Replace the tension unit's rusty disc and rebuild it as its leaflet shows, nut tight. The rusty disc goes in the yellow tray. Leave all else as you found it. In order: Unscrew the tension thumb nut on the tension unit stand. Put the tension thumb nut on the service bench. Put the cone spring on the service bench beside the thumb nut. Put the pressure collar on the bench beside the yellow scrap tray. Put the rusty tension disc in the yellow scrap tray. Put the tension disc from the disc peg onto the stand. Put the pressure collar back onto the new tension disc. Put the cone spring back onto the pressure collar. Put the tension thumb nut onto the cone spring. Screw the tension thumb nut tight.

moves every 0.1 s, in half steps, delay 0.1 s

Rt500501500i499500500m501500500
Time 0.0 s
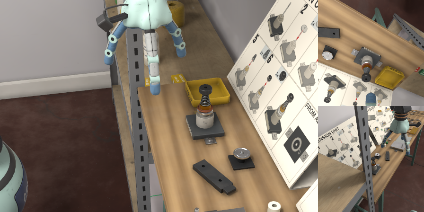C534 R492624470499600500483500599142t500418647i571541647m429541647e408541482

R509500507500508500500t500512500i490494500m510494500
R524500520500518500500
R543504534500526500500t500511499i491495499m509495499
R561508546500528500500t500507499i491495499m509495499
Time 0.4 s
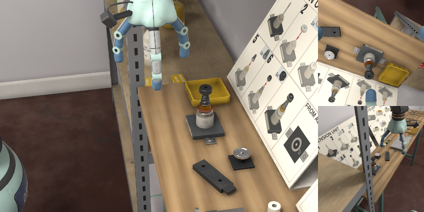C534 R495624472499600499492500600126t500429647i561535647m439535647e410541482

R570516556502528500500t500506500i490495500m510495500
R572524557502526500500t500505500i490494500m510494500
R563528550502528498500t500506500i489494500m511494500
R552530541502528498500t500507500i490494500m510494500
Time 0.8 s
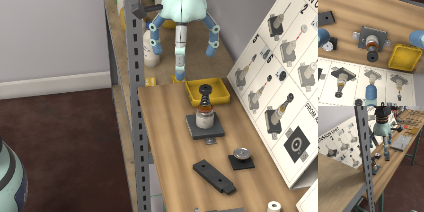C534 R508627483499600500511501599107t500436647i552530647m448530647e424544482

R537526529502528498500t500508500i490494500m510494500
R524522518500528498500t500508500i490494500m510494500
R511514509500520500500t500508500i490494500m510494500
Rt500509500i490494500m510494500
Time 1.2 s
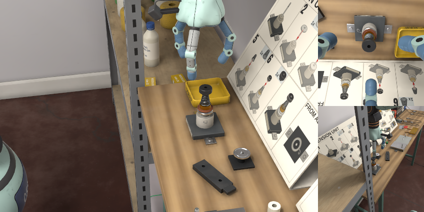C534 R517634490499600500533501594080t500446646i539523647m461523647e433548483

Rt500510500i490494500m510494500
Rt500512500i490494500m510494500
Rt500512500i496497500m504497500
Rt500512500i496497500m504497500
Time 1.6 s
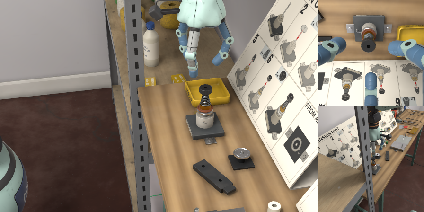C534 R517634490499600500535500594057t500457647i529517647m471517647e434548483

Rt500512500i497498500m503498500
Rt500505498i490495497m510495497
Rt500501500i499500500m501500500
Rt500507498i492496497m508496497
